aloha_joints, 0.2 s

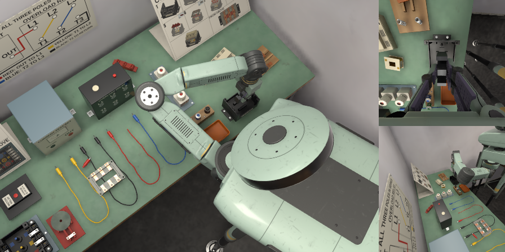R joints -1 107 74 132 67 90 -25, 344 -310 119, 1 0 -100, -94 33 0, 19. Torso joints 618. Base. Camera 180 390 1623, 17 -30 -94, -84 -54 2
[-0.017, 1.863, 1.288, 2.310, 1.171, 1.578, -0.432, 0.16, 0.618, 0.000, 0.000, 0.000]

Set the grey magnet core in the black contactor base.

[-0.017, 1.844, 1.332, 2.331, 1.214, 1.554, -0.430, 0.08, 0.618, 0.000, 0.000, 0.000]
